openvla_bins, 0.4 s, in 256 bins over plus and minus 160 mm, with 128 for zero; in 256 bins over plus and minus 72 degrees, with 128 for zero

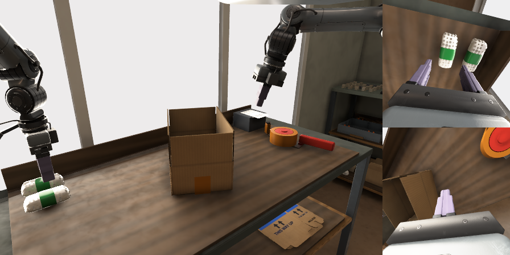R 238 -89 899, -24 88 41, 97 19 17, 0. L -403 119 710, 3 93 35, -59 -27 76, 70. Base. Camera 1325, -3 -94 -35

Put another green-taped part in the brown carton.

128 128 128 128 128 128 0 129 165 140 128 128 128 190 128 128 128
